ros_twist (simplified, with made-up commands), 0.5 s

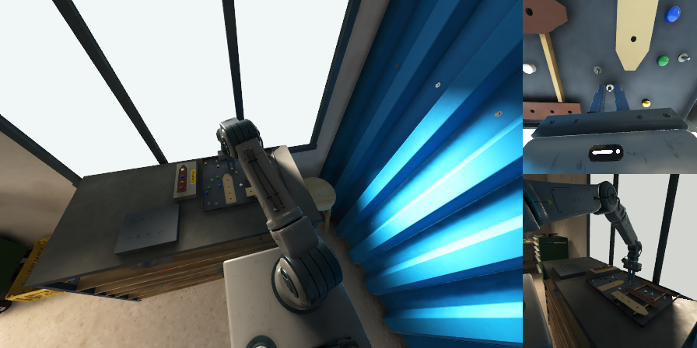R 699 137 23, 0 0 -100, -11 99 0, 16. Base. Camera -2 132 770, 62 -15 -77, -24 -97 0

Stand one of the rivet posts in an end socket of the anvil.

twist: {linear: {x: 0.001, y: -0.002, z: -0.002}, angular: {x: 0.00, y: 0.00, z: 0.00}}
gripper: {position: 0.016}
cmd_vel: {linear: {x: 0.000, y: 0.000}, angular: {z: 0.000}}
